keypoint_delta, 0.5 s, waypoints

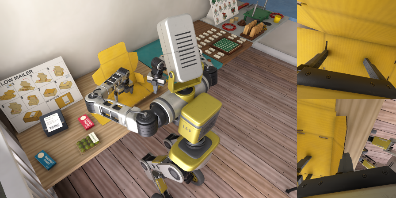R 35 918 948, -4 100 -6, 93 2 -37, 0. L -174 978 967, -8 99 9, 75 0 66, 110. Base. Camera 1773, -1 72 69, 100 1 0

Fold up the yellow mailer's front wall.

R476501560468492475464493467 L500515499507500498499500494 B500500500
